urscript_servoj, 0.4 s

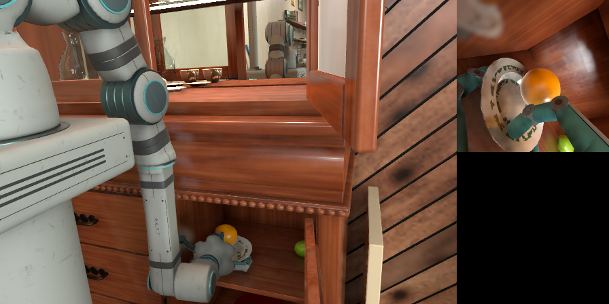R joints 7 88 56 38 -17 -78 59, 580 -49 55, 96 18 -23, 27 -83 49, 108, tips 0 -84 178, -21 -12 122, -72 41 179. Camera -252 -430 603, 89 37 -27, 37 -93 -6
servoj([0.1137, 1.5378, 0.9797, 0.6575, -0.2936, -1.3684, 1.0382])
rq_move(106)
set_thumb([0.000, -0.084, 0.178])
set_index([-0.021, -0.012, 0.122])
set_middle([-0.072, 0.041, 0.179])

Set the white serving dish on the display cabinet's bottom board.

servoj([0.1238, 1.6209, 0.9539, 0.5958, -0.3060, -1.4533, 1.0424])
rq_move(109)
set_index([-0.022, -0.012, 0.122])
set_middle([-0.068, 0.041, 0.180])
